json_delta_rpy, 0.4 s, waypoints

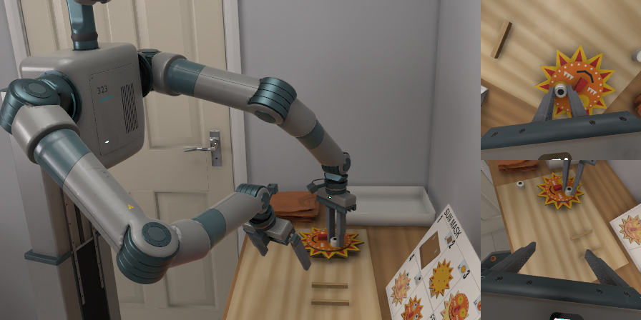R 532 110 126, 13 49 -86, 97 -25 0, 128. L 607 377 56, 0 0 -100, -83 55 0, 31. Base. Camera 968 -1095 861, -39 86 -33, 92 40 -5

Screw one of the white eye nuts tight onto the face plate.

{"right": {"position": {"x": -0.2, "y": 0.3, "z": -0.3}}, "left": {"position": {"x": -0.7, "y": 0.7, "z": -0.1}, "rotation": {"roll": -0.1, "pitch": 0.0, "yaw": -57.9}, "grip": 0.19}, "base": {"forward": -0.1, "left": 0.1, "turn_left": 0.0}}
